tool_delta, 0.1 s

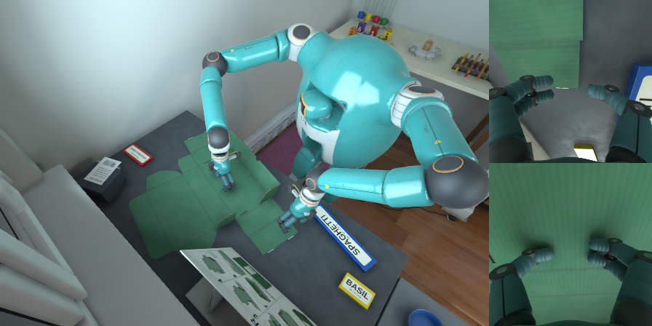R -82 835 600, -1 100 -3, 56 -2 -83, 46, tips 0 -31 129, 12 32 130, -12 31 131. L 169 806 402, -16 98 -8, 88 18 44, 45, tips 0 32 130, 12 -31 130, -12 -31 130. Base. Camera 838, 0 77 64, 100 -1 0

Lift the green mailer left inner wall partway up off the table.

R502498519502500500508t500500503i500512508m500502502 L494496514500498490501t500500500i500500500m500501500
